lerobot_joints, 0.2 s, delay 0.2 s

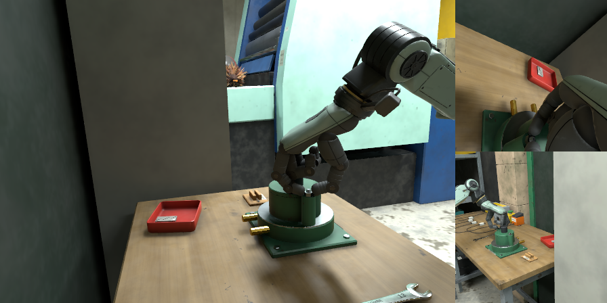R joints -24 27 83 -33 -91 47, 688 152 912, -5 -8 -99, 85 -53 0, 2, tips 19 41 128, 24 69 130, 8 54 77, -13 50 69. Torso joints 693. Camera 896 643 1110, -14 -97 -21, -99 15 -5
{"j1.pos": -23.5, "j2.pos": 26.9, "j3.pos": 83.0, "j4.pos": -32.7, "j5.pos": -90.8, "j6.pos": 47.4, "grip.pos": 1, "thumb_x.pos": 19.0, "thumb_y.pos": 40.8, "thumb_z.pos": 128.3, "index_x.pos": 24.4, "index_y.pos": 69.5, "index_z.pos": 130.1, "middle_x.pos": 8.0, "middle_y.pos": 53.6, "middle_z.pos": 76.9, "ring_x.pos": -13.4, "ring_y.pos": 50.2, "ring_z.pos": 69.0, "t1.pos": 692.7}

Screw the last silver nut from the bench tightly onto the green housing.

{"j1.pos": -23.5, "j2.pos": 27.6, "j3.pos": 86.9, "j4.pos": -32.4, "j5.pos": -94.1, "j6.pos": 44.0, "grip.pos": 7, "thumb_x.pos": 20.2, "thumb_y.pos": 35.0, "thumb_z.pos": 128.4, "index_x.pos": 23.4, "index_y.pos": 76.4, "index_z.pos": 130.2, "middle_x.pos": 8.0, "middle_y.pos": 52.7, "middle_z.pos": 83.1, "ring_x.pos": -13.4, "ring_y.pos": 49.2, "ring_z.pos": 74.1, "t1.pos": 692.8}
